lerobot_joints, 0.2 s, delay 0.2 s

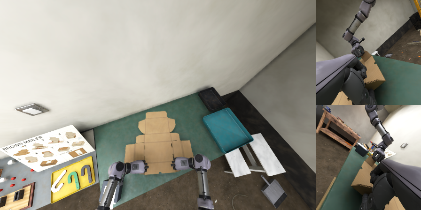R joints -17 3 96 58 -94 -105, 206 -116 57, -7 33 -94, -19 92 34, 11, tips 16 17 108, 22 42 63, 5 43 74, -11 40 66, -27 38 59. L joints -34 1 106 61 -71 -99, 161 93 57, 7 -34 -94, -19 92 -34, 11, tips 15 -16 109, 22 -41 63, 5 -43 74, -11 -40 66, -27 -38 59. Torso joints 658. Base. Head 8 62. Camera 224 9 952, 47 7 -88, 14 -99 0
{"right_j1.pos": -17.3, "right_j2.pos": 2.6, "right_j3.pos": 96.5, "right_j4.pos": 57.9, "right_j5.pos": -93.7, "right_j6.pos": -105.4, "right_grip.pos": 11, "right_thumb_x.pos": 15.7, "right_thumb_y.pos": 16.9, "right_thumb_z.pos": 108.2, "right_index_x.pos": 21.7, "right_index_y.pos": 42.0, "right_index_z.pos": 63.4, "right_middle_x.pos": 5.0, "right_middle_y.pos": 43.4, "right_middle_z.pos": 74.2, "right_ring_x.pos": -11.3, "right_ring_y.pos": 40.0, "right_ring_z.pos": 65.9, "right_little_x.pos": -27.1, "right_little_y.pos": 38.0, "right_little_z.pos": 59.5, "left_j1.pos": -33.9, "left_j2.pos": 0.7, "left_j3.pos": 106.5, "left_j4.pos": 61.1, "left_j5.pos": -70.8, "left_j6.pos": -98.9, "left_grip.pos": 11, "left_thumb_x.pos": 15.3, "left_thumb_y.pos": -16.5, "left_thumb_z.pos": 108.6, "left_index_x.pos": 21.6, "left_index_y.pos": -41.5, "left_index_z.pos": 63.4, "left_middle_x.pos": 5.0, "left_middle_y.pos": -43.3, "left_middle_z.pos": 74.3, "left_ring_x.pos": -11.3, "left_ring_y.pos": -40.4, "left_ring_z.pos": 65.7, "left_little_x.pos": -27.1, "left_little_y.pos": -37.7, "left_little_z.pos": 59.4, "t1.pos": 657.8, "forward.pos": 0.0, "left.pos": 0.0, "turn_left.pos": 0.0, "pan.pos": 8.0, "tilt.pos": 62.0}

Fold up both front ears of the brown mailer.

{"right_j1.pos": -16.1, "right_j2.pos": -3.6, "right_j3.pos": 89.5, "right_j4.pos": 57.9, "right_j5.pos": -93.0, "right_j6.pos": -110.1, "right_grip.pos": 11, "right_thumb_x.pos": 15.6, "right_thumb_y.pos": 17.0, "right_thumb_z.pos": 107.9, "right_index_x.pos": 21.4, "right_index_y.pos": 42.3, "right_index_z.pos": 63.5, "right_middle_x.pos": 5.0, "right_middle_y.pos": 43.4, "right_middle_z.pos": 73.6, "right_ring_x.pos": -11.3, "right_ring_y.pos": 39.5, "right_ring_z.pos": 66.1, "right_little_x.pos": -26.9, "right_little_y.pos": 38.0, "right_little_z.pos": 59.5, "left_j1.pos": -29.6, "left_j2.pos": -5.6, "left_j3.pos": 98.0, "left_j4.pos": 63.4, "left_j5.pos": -71.0, "left_j6.pos": -105.5, "left_grip.pos": 10, "left_thumb_x.pos": 15.4, "left_thumb_y.pos": -17.5, "left_thumb_z.pos": 108.9, "left_index_x.pos": 21.4, "left_index_y.pos": -41.5, "left_index_z.pos": 63.3, "left_middle_x.pos": 5.0, "left_middle_y.pos": -43.4, "left_middle_z.pos": 73.8, "left_ring_x.pos": -11.3, "left_ring_y.pos": -40.2, "left_ring_z.pos": 65.4, "left_little_x.pos": -27.0, "left_little_y.pos": -37.3, "left_little_z.pos": 59.0, "t1.pos": 657.8, "forward.pos": 0.0, "left.pos": 0.2, "turn_left.pos": 0.0, "pan.pos": 8.1, "tilt.pos": 62.0}
